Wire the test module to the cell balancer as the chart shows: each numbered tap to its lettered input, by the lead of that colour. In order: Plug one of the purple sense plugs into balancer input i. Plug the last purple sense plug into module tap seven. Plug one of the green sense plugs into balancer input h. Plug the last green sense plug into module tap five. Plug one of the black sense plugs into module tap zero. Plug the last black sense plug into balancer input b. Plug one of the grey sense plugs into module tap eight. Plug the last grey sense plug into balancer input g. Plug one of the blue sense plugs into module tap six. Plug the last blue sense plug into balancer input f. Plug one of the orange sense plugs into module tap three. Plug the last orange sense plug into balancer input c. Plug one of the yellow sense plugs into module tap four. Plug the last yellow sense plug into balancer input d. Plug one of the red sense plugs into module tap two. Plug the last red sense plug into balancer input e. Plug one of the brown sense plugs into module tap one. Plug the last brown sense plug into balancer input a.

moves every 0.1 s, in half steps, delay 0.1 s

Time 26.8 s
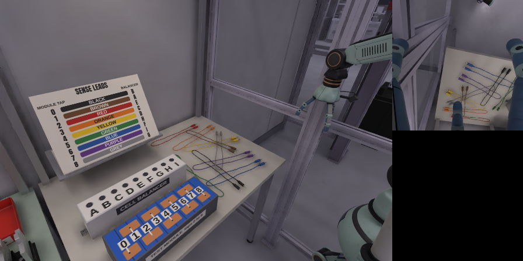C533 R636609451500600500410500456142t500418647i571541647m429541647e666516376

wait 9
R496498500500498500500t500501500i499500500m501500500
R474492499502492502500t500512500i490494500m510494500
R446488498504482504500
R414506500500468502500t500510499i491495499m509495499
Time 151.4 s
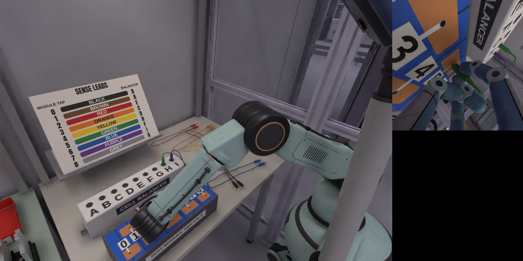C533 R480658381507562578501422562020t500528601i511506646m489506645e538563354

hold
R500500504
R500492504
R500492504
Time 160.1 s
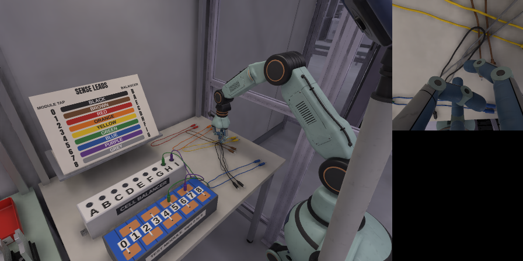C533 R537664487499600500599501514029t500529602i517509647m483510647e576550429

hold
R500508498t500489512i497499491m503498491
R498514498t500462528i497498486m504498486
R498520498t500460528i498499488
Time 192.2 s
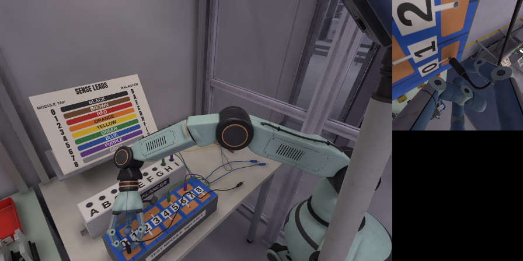C533 R456654338508566425518425436029t500529602i517509647m484510646e530580380

hold
R500500500
hold
Ri492496500m507496500
Ri485492492m514491492
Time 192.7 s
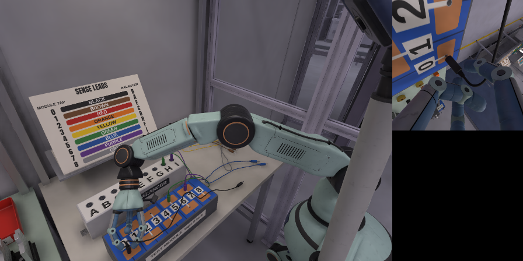C533 R456653338508566425518425436029t500529602i517509647m484510646e530578380

Ri485492492m514491492
Ri485492491m514492491
Ri485494490m515494490
Rm515495490
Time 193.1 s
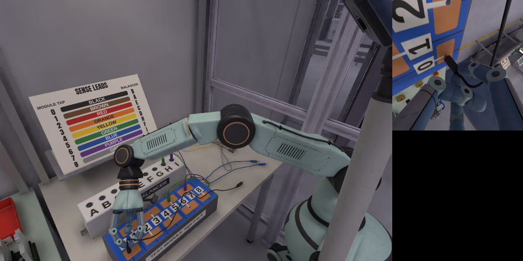C533 R456653337509566425518425436016t500529602i509504644m490503643e530578380

Rt500499499m515496491
Rt500499498i486496491m515497491
hold
hold
R500508500
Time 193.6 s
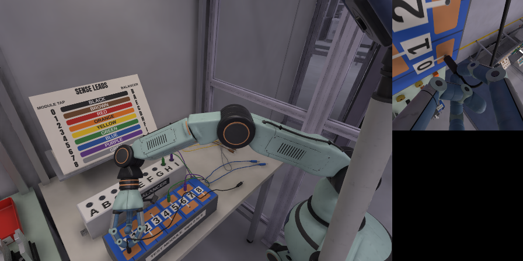C533 R456653337509566425518425436015t500528600i509503643m491502643e530578380

R500514500
R500520500
R498526498
R498526498t500501502
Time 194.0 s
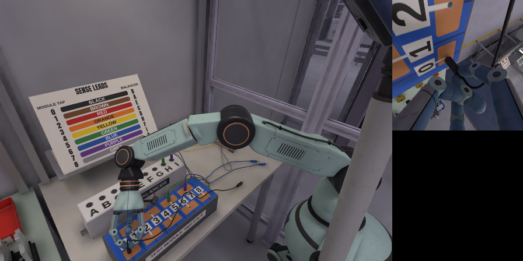C533 R456654337508565425518425437016t500528600i509506643m491505643e530579380

hold
R500504500t500500499i486492491
R500494498i486491491m515493491
Ri486492491
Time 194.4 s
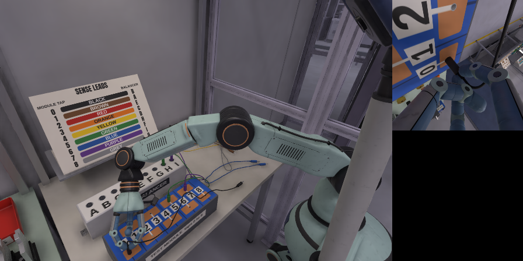C533 R456655337509566425518425437016t500528601i509505643m491505643e530579380

R500498500i486495492m515496492
hold
R498500502
hold
Rt500500502i503502499m497503500
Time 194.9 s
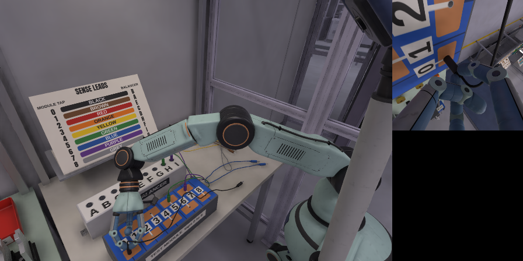C533 R456655337509566425518425436015t500528600i509503643m491502642e530579380

Rt500501503i507504499m493504499
Rt500501502i507504499m493504499
Rt500500498i507504499m493504499
Ri505504502m494505503
Ri501502504m498503504
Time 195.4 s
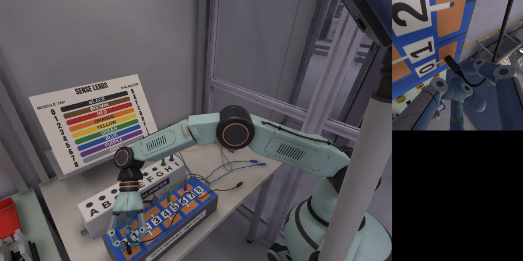C533 R456655337508566425518425436026t500528602i516507641m485506641e530579380

Ri498500503m501501503
Ri498500503m502500503
Rt500500501
hold
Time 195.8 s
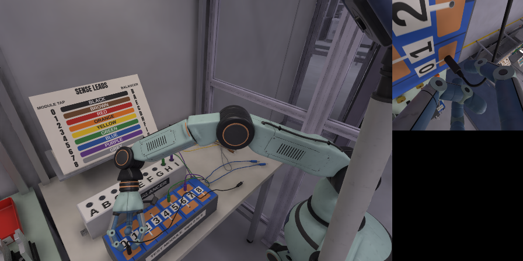C533 R456655337509566425518425436029t500528600i517509646m483509646e530579380

Rt500500502
Rt500500502
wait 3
R505472514502502500500
R513444533506506500500
R537434556518512489500
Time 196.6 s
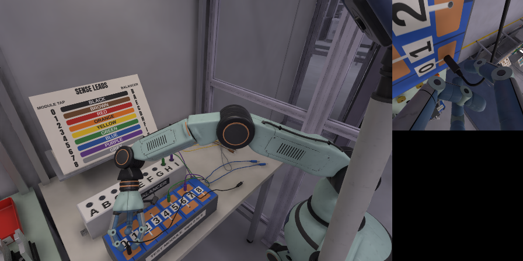C533 R456652338508566425518425436028t500528602i517509646m483509647e531577380

R559440573531520479500
R578456581539524470500
R586476582543528466500
R588492580547528466500
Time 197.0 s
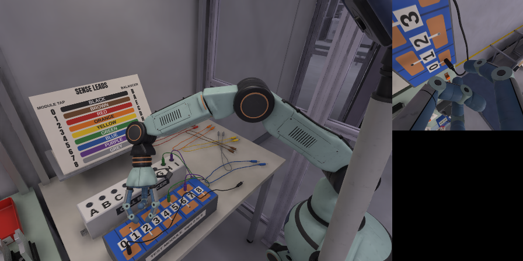C533 R468641353508578438499438421028t500528602i517509646m483509647e542557384

R585502574549528468500
R585510570551528470500
R583516568551526474500
R585522566553526476500
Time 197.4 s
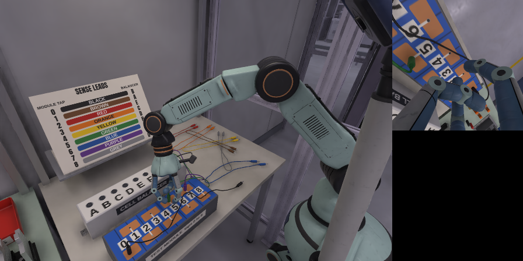C533 R487641370517592465469472409028t500528602i517509646m483509647e553543384

R585526566555526478500
R589530568557524481500
R591534568557520483500
R591540566555518486500
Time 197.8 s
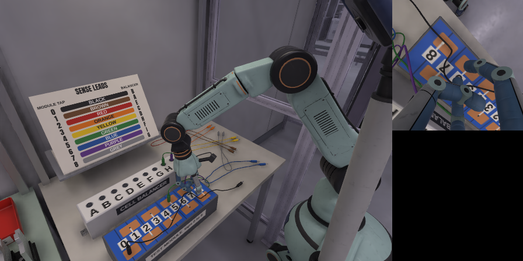C533 R507646386528596499450514415028t500528602i517509646m484509647e560537383

R591546568553516486500
R591550568548514488500
R591554568544512488500
R587560566540510488500
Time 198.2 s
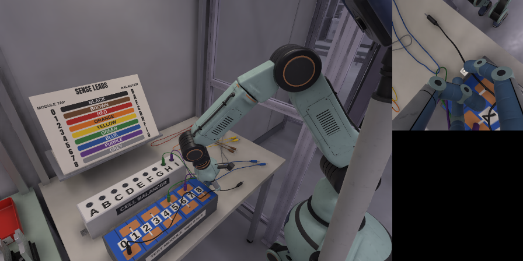C533 R527656402539587529443548433028t500528602i517509646m484509647e560537382

R581566561533508487500
R562564547521506487500
R543554532511506487500
R523532517
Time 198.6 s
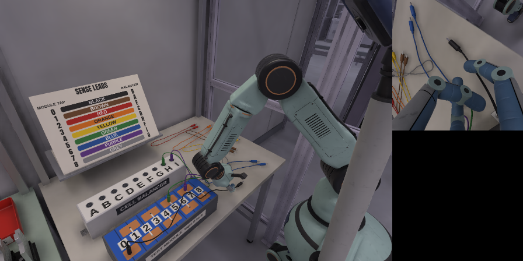C533 R544668415549575545445566450028t500528602i517509646m483509647e553544386

R506512506
R502502500
hold
R502500502
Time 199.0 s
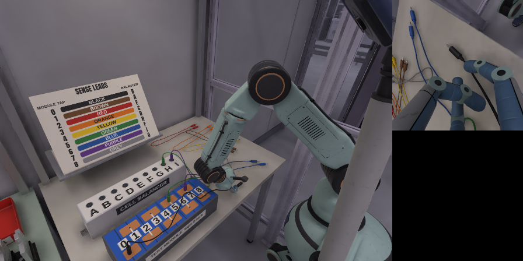C533 R547672417552572546446569452028t500528602i517509646m483509647e550548387

R508504508
R517508513
R525512521
R529518525
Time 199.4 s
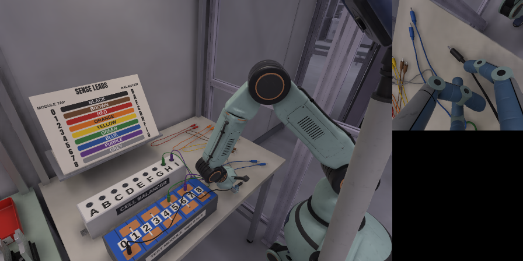C533 R549673418552572546446569452028t500528602i517509646m483509647e550548389

R527526525
R523530521
R517530513
R508524506
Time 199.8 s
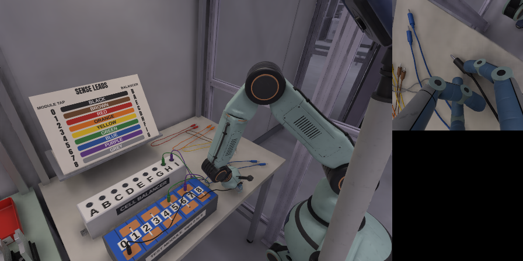C533 R555678423552572546446569452028t500528602i517509646m483509647e549551393

R502514502502500500500
Ri500503501m499503501
R502504502i501506502m498506502
Ri502510503m497509502
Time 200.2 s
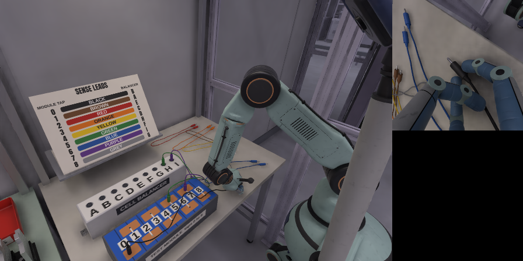C533 R556681424552572546446570453025t500528602i516506645m484506646e547553394

Ri490501500m510501500
Ri486496494m515495493
hold
Ri491499496m509498495
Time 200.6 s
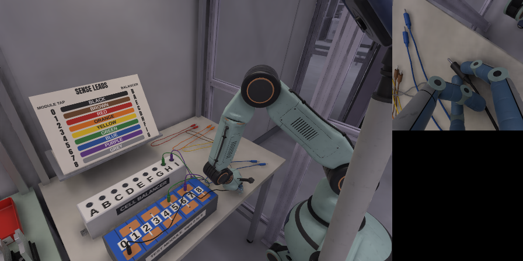C533 R556681424552572546446570453021t500528602i512506646m488506646e547553394

Ri492501497m509501496
Ri492502498m508501497
Rt500500499
hold
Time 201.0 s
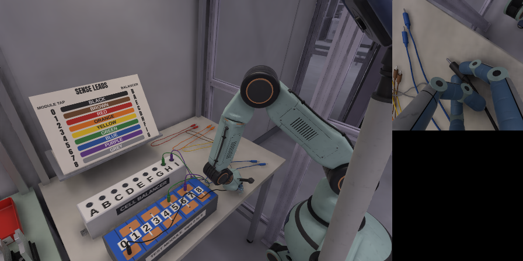C533 R556682424552572546446570453020t500528602i512504645m488505645e547553394

hold
hold
R498470498500500506500
R494434496503498512500
R489402488503498522500
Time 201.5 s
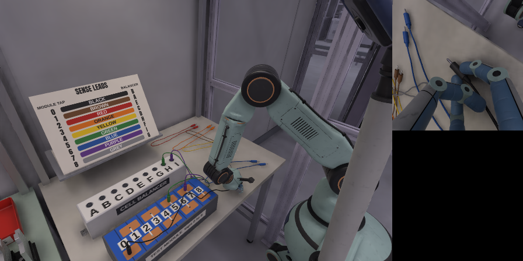C533 R555679424551573546445569453020t500528601i512506646m488506645e549551394

R483386483499500528500
R475380477495504534500
R467382473492506538500
R461386468490506542500
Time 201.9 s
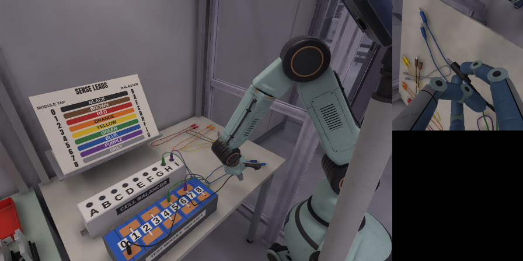C533 R551656421534582546432556453021t500528601i512506646m488506645e572529387

R456388464488504543500
R452392462484502543500
R446396460482500543500
R442400458480498543500
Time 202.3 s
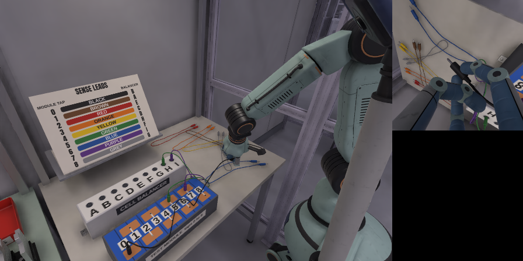C533 R541632413507592538417526451021t500528601i512507646m488506645e602518380

R440402457480496541500
R436406455480496539500
R432410455478494535500
R428412453478490535500
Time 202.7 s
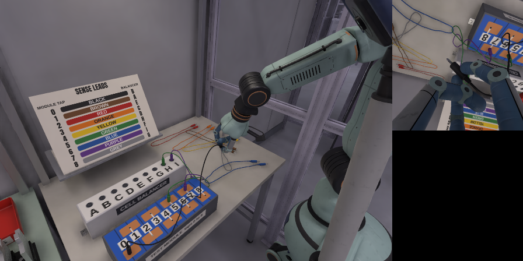C533 R528611403477594524415493448021t500528601i512507646m488506645e620516377

R426414453477490533500
R424418453477488531500
R420420451477488531500
R416424452479488531500
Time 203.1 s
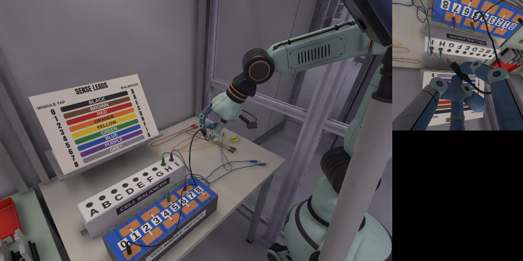C533 R511591392454588507424464445021t500528601i512507646m488506645e624516377

R414426452479488529500
R412432452479488527500
R408434452479488527500
R404438452481488527500
